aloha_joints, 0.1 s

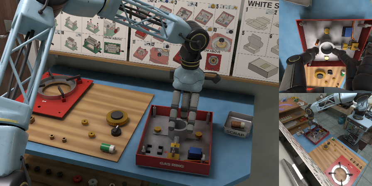R joints -18 51 -58 93 47 63 121, 737 -225 128, -1 0 -100, -99 -12 1, 41, tips 0 -34 176, 30 124 157, 0 31 178, -30 122 159. Torso joints 474. Camera -261 -446 857, 78 31 -55, 37 -93 0
[-0.321, 0.897, -1.004, 1.624, 0.821, 1.103, 2.113, 0.27, 0.000, -0.034, 0.176, 0.030, 0.124, 0.157, 0.000, 0.031, 0.178, -0.030, 0.122, 0.159, 0.474]

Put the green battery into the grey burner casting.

[-0.460, 0.830, -1.038, 1.787, 0.811, 1.041, 2.142, 0.27, 0.000, -0.033, 0.176, 0.030, 0.125, 0.157, 0.000, 0.031, 0.178, -0.030, 0.125, 0.156, 0.475]
